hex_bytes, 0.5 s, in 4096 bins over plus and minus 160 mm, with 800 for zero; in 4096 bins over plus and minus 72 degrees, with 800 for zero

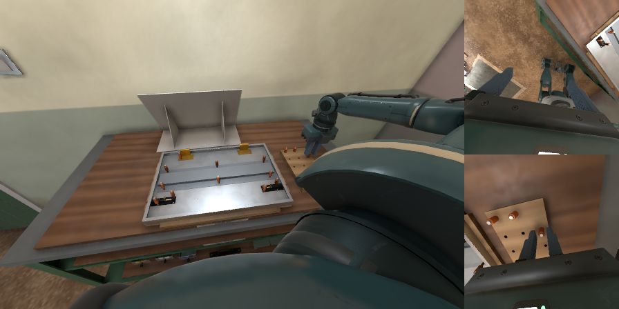R 325 421 485, 0 100 0, 99 0 15, 21. L -384 115 -4, 0 100 0, 78 0 63, 110. Base. Head -39 42. Camera 487, 0 67 74, 100 0 0

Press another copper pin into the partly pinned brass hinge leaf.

7FA808872800800800CF5800800800800800800000800800800800800
